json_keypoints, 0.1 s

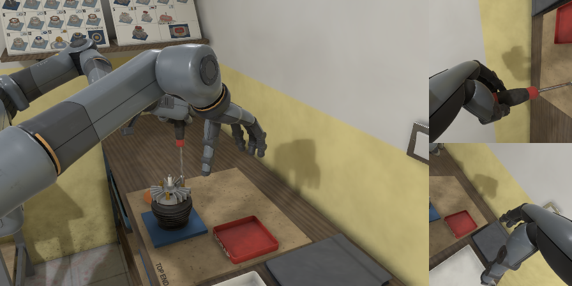R 513 -333 419, 0 0 -100, 94 35 1, 96, tips 17 -13 122, 29 106 123, 6 107 125, -18 107 121. L 545 15 367, 38 69 -62, -88 47 -2, 20, tips 16 -27 123, 25 -66 125, 6 -62 125, -14 -43 56. Base. Camera 223 -862 738, 40 81 -43, 89 -45 -2
{"right": {"points": [512.0, -333.8, 539.2, 458.3, -353.7, 418.9, 566.8, -312.8, 419.5], "thumb": [16.9, -12.8, 121.9], "index": [29.1, 106.0, 123.5], "middle": [5.6, 107.0, 124.6], "ring": [-18.0, 106.9, 121.1]}, "left": {"points": [499.5, -67.6, 441.7, 527.5, 24.2, 366.8, 563.0, 5.1, 367.5], "thumb": [15.9, -27.2, 122.9], "index": [25.2, -66.0, 124.8], "middle": [5.6, -62.1, 124.7], "ring": [-13.6, -43.3, 56.1]}, "base": [0.0, 0.0, 0.000]}

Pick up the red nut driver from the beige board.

{"right": {"points": [514.4, -335.8, 537.6, 460.3, -355.5, 417.3, 568.9, -314.7, 417.8], "thumb": [16.8, -12.7, 121.9], "index": [29.1, 105.9, 123.5], "ring": [-18.0, 106.8, 121.1]}, "left": {"points": [501.4, -68.0, 437.9, 535.4, 20.0, 362.6, 557.7, 7.8, 362.7], "thumb": [21.9, -64.2, 107.0], "index": [23.2, -43.9, 116.6], "middle": [5.6, -41.5, 113.3], "ring": [-13.5, -42.8, 56.5]}}
